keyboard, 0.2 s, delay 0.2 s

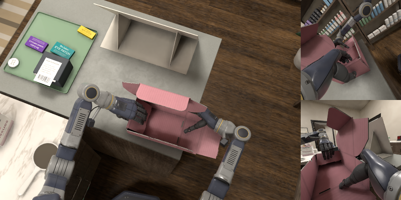R 140 1168 340, -86 51 2, -30 -53 79, 96, tips 20 -11 124, 23 101 125, 4 107 126, -13 107 122, -28 105 102. L -66 1160 329, 25 97 -6, -93 25 25, 43, tips 15 -27 124, 21 -85 126, 4 -84 125, -12 -91 122, -27 -84 109. Base. Camera 2096, 0 94 34, 100 0 0

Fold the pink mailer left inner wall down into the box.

L> r1 k1 l4 x16 thumb 0 -1 0 index 0 1 0 ring 0 1 0
